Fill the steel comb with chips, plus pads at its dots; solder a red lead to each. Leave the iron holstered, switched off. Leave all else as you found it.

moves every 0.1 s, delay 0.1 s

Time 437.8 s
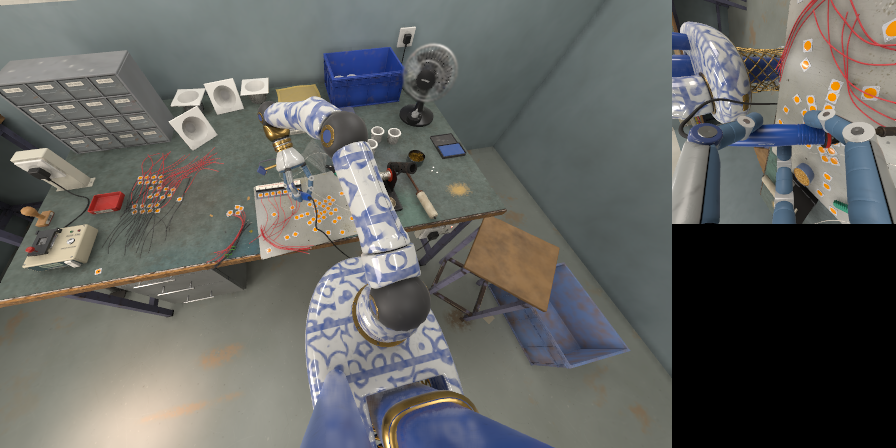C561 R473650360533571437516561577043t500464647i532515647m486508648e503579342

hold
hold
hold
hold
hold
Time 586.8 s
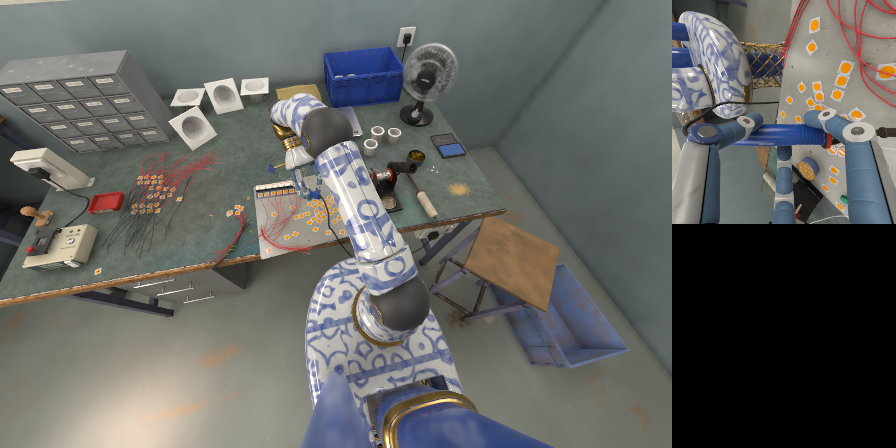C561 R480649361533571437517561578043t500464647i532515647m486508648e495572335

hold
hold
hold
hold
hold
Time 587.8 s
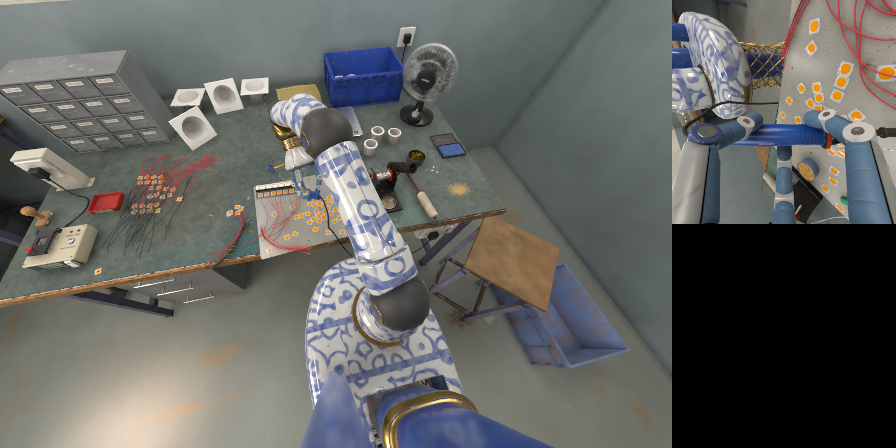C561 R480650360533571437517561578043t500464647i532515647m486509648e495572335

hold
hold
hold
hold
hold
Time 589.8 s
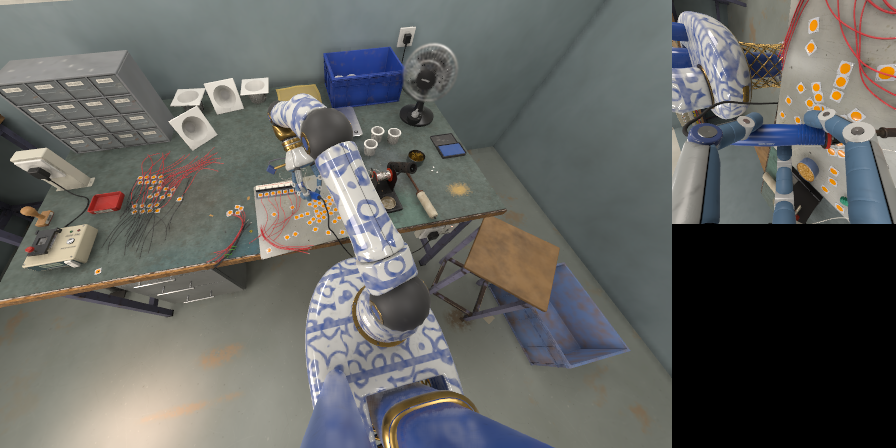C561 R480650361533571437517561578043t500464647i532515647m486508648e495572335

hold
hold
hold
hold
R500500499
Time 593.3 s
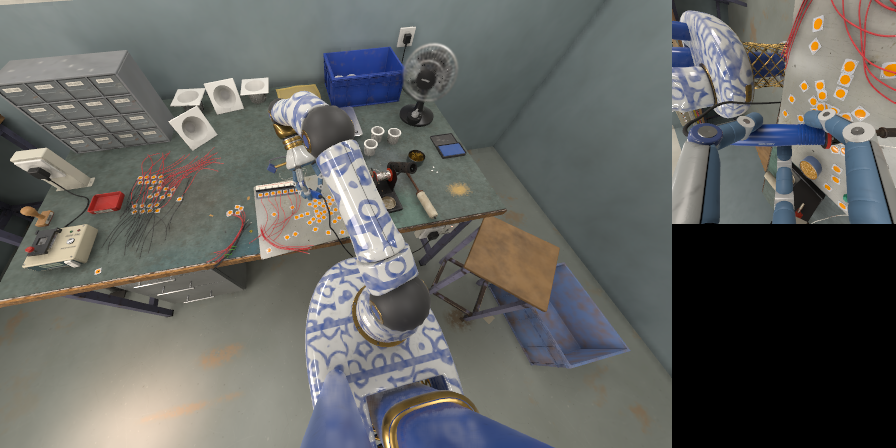C561 R481648360533571437517561578043t500464647i532515647m486509648e496571334

R497499499
R493498499
R488499498
R486501498
R487503498
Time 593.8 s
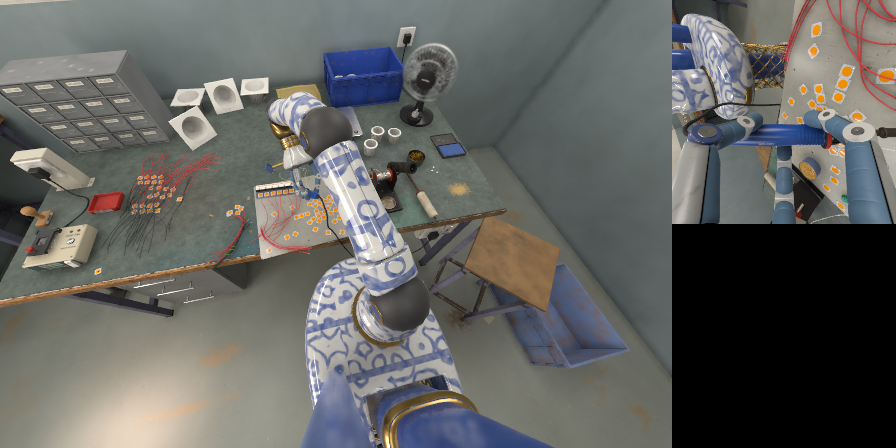C561 R479648360533571437517561578043t500464647i532515647m486509648e494571334

R490503498
R495501499
hold
hold
R500500500
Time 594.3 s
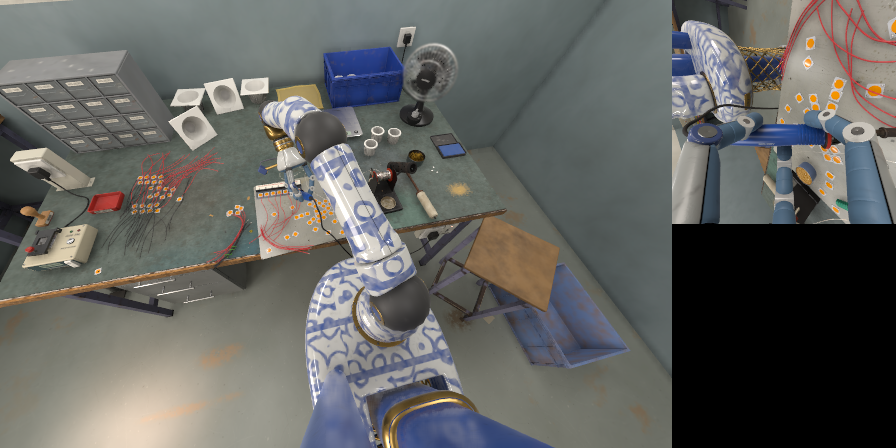C561 R474649359533571437517561578043t500464647i532515647m486509648e492574334

hold
hold
hold
R501500500
R501501501
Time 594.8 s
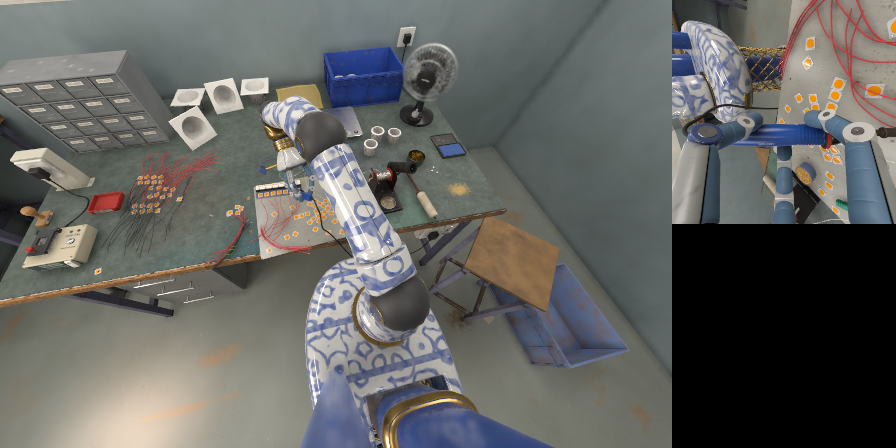C561 R474649359533571437517561578043t500464647i532515647m486509648e492574334

hold
hold
hold
hold
hold
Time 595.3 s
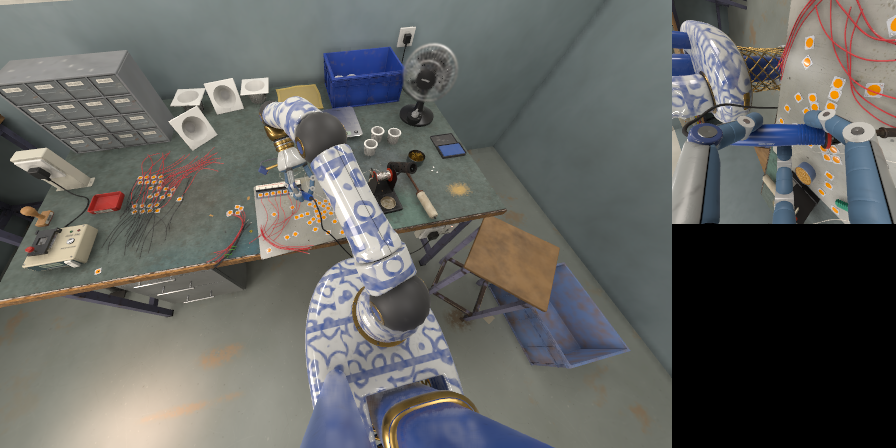C561 R474650359533571437517561578043t500464647i532515647m486509648e492574334

hold
hold
R502499500
R503499500
R503500500
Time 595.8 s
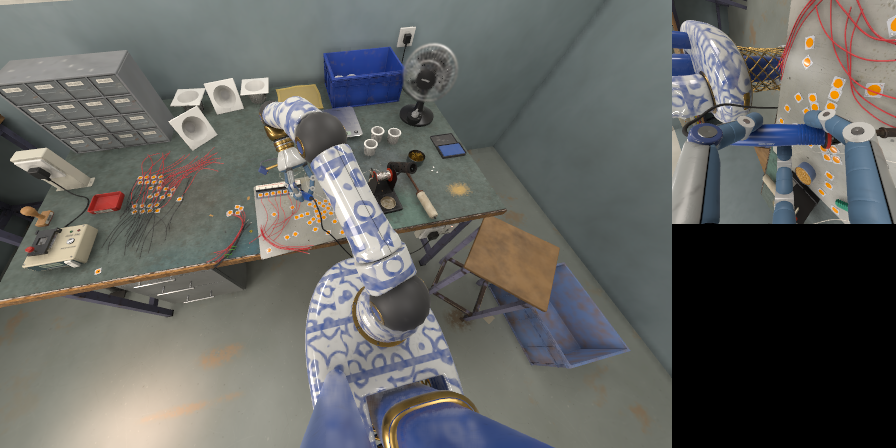C561 R474649359533571437517561578043t500464647i532515647m486509648e492574334

R501501500
R500501500
hold
R499500500
hold
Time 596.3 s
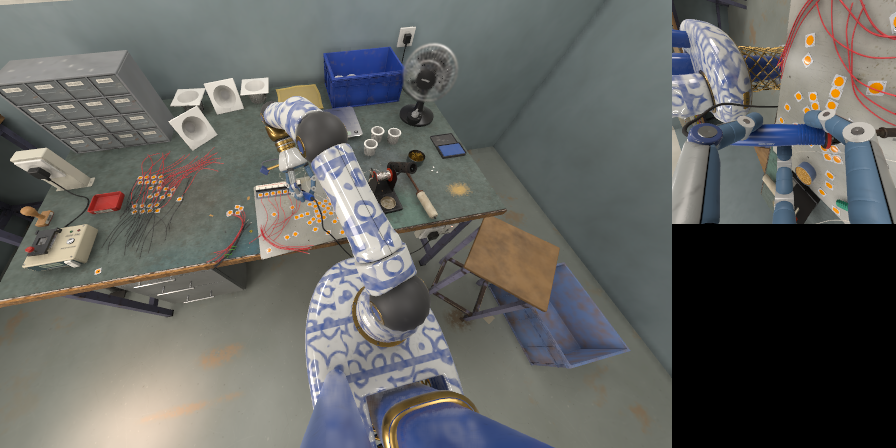C561 R475650359533571437517561578043t500464647i532515647m486509648e493574334

R498500499
R498499499
hold
hold
hold
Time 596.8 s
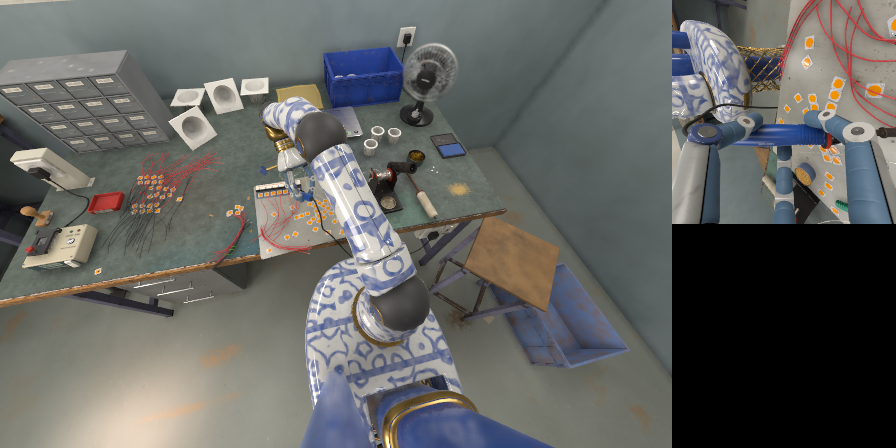C561 R474650359533571437517561578043t500464647i532515647m486509648e492574334

hold
hold
hold
hold
R499500500
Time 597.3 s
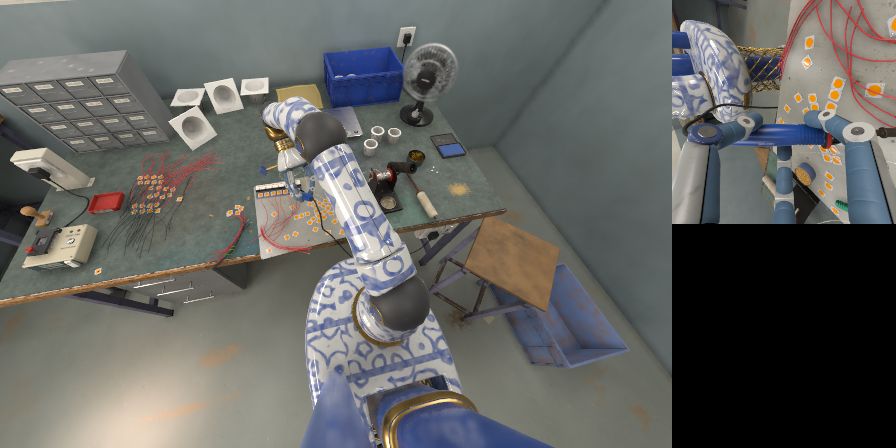C561 R474650359533571437517561578043t500464647i532515647m486509648e492574334

hold
R499500500
hold
hold
hold
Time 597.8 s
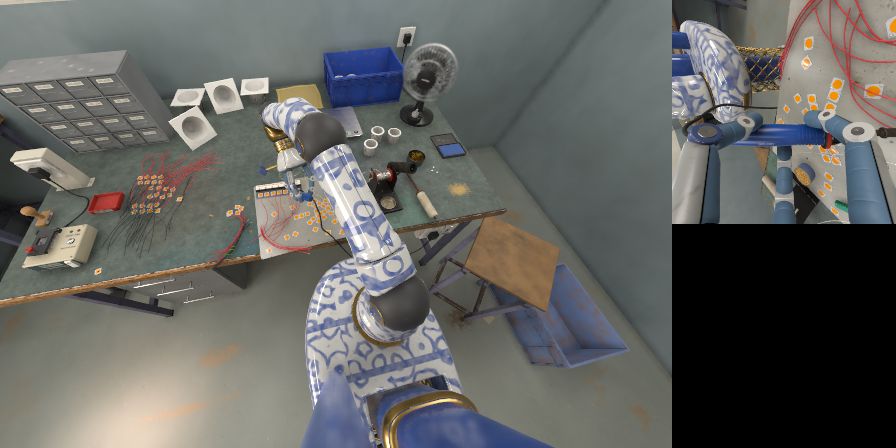C561 R474650359533571437517561578043t500464647i532515647m486508648e492574334

hold
hold
hold
R500500500
R500501500
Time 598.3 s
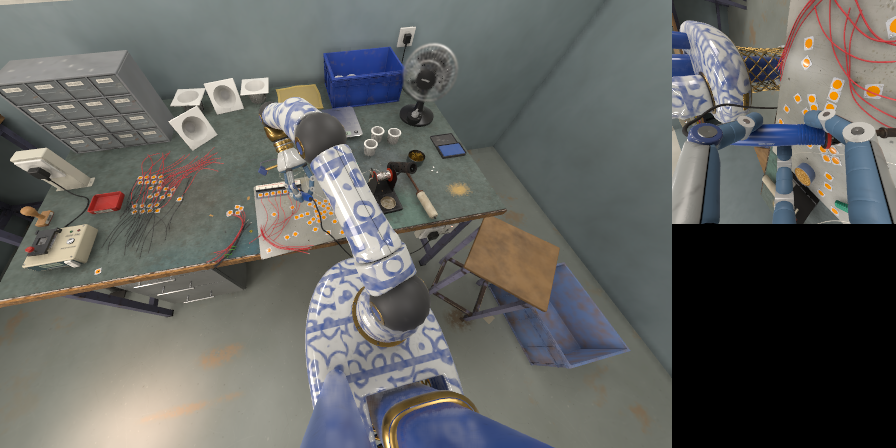C561 R474650359533571437517561578043t500464647i532515647m486508648e492574334

hold
hold
hold
hold
hold
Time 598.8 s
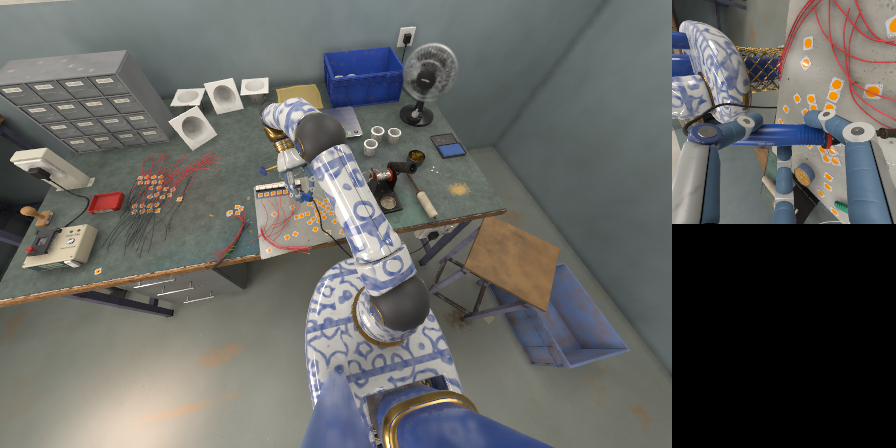C561 R474650359533571437517561578043t500464647i532515647m486508648e492574335

hold
hold
hold
hold
hold
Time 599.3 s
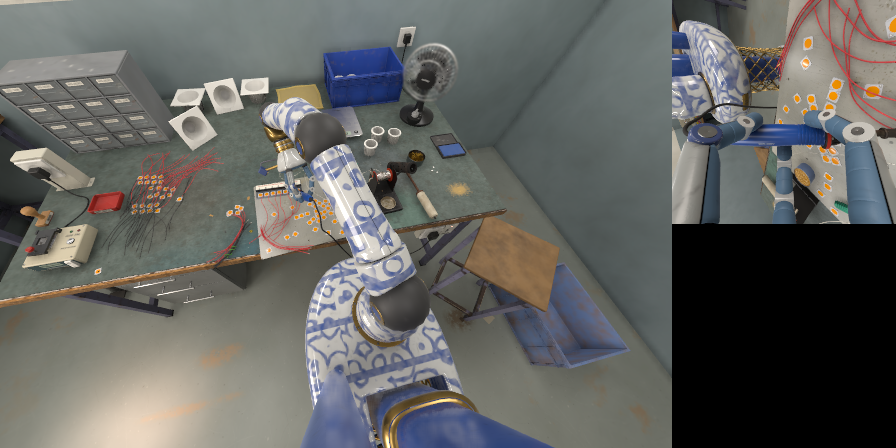C561 R474650359533571437517561578043t500464647i532515647m486508648e492574335

hold
hold
hold
hold
hold
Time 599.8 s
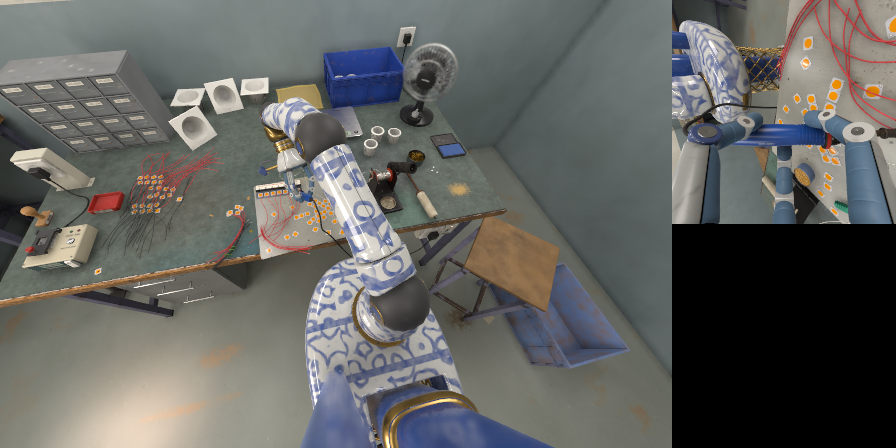C561 R474650359533571437517561578043t500464647i532515647m486508648e492574335

hold
hold
hold
hold
hold
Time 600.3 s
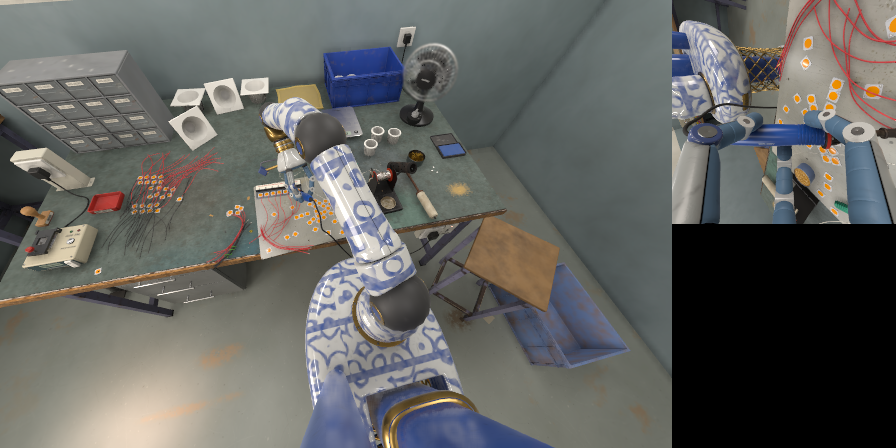C561 R474650359533571437517561578043t500464647i532515647m486508648e492574335

hold
hold
hold
hold
hold
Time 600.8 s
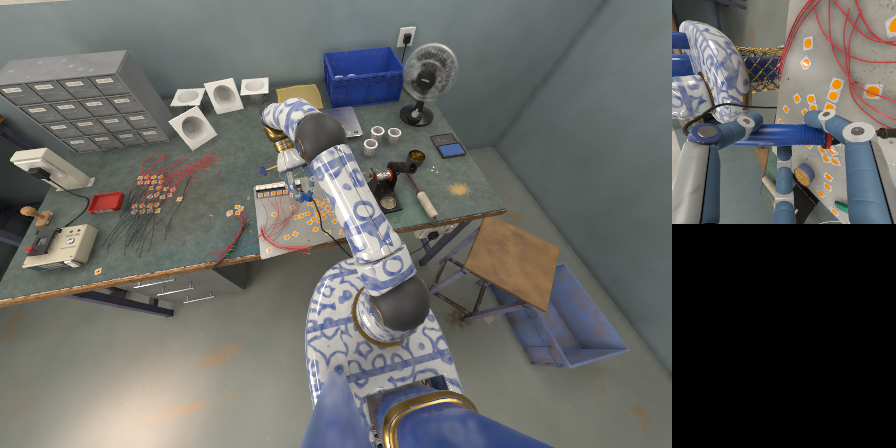C561 R474650359533571437517561578043t500464647i532515647m486508648e492574335

hold
hold
hold
hold
hold
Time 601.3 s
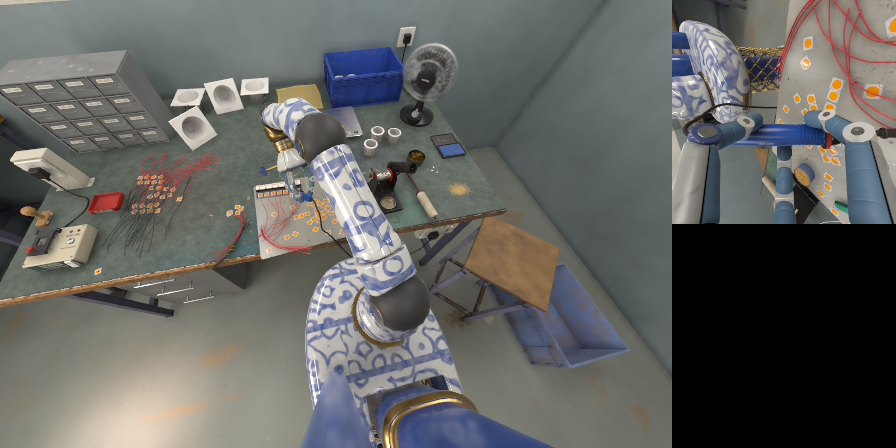C561 R474650359533571437517561578043t500464647i532515647m486508648e492574335

hold
hold
hold
hold
hold
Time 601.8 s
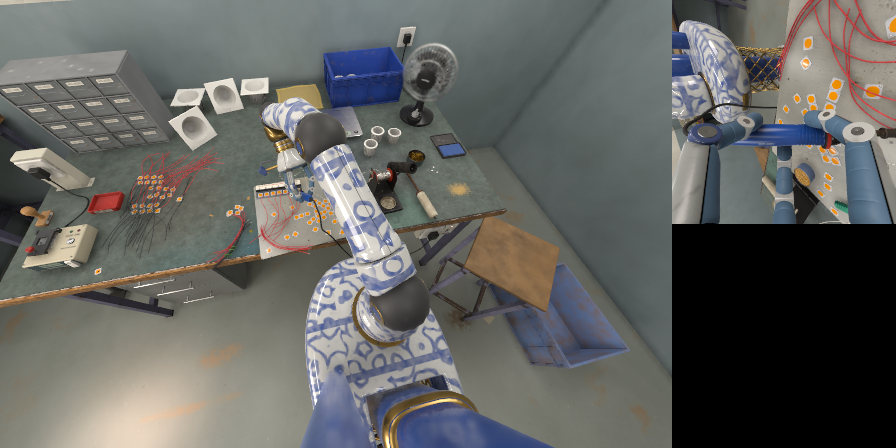C561 R474650359533571437517561578043t500464647i532515647m486508648e492574335

hold
hold
hold
hold
hold
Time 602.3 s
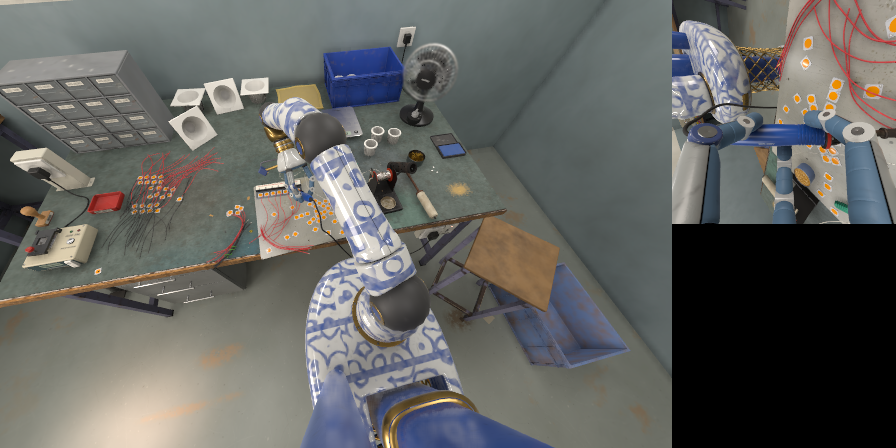C561 R474650359533571437517561578043t500464647i532515647m486508648e492574335

hold
hold
hold
hold
hold
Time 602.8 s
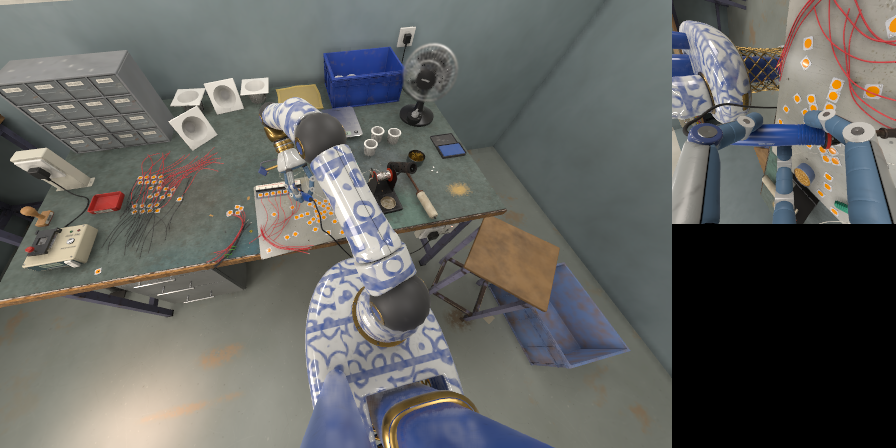C561 R474650359533571437517561578043t500464647i532515647m486508648e492574335

hold
hold
hold
hold
hold
